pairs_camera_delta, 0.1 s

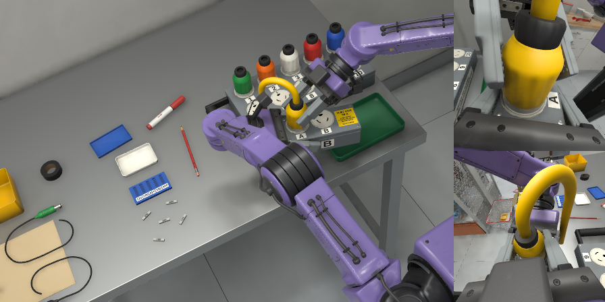R 154 -85 1475, -67 71 20, -52 -65 55, 47. L 189 -45 1525, 96 1 30, 18 78 -60, 79. Camera 1381, -16 -58 -80

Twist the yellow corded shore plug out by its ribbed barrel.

R: position x=+0 y=-2 z=-4 rotation rx=-1.4 ry=-6.7 rz=-8.8 grip=-10 | L: position x=+1 y=+2 z=+0 rotation rx=+0.2 ry=+0.6 rz=+0.6 grip=-10
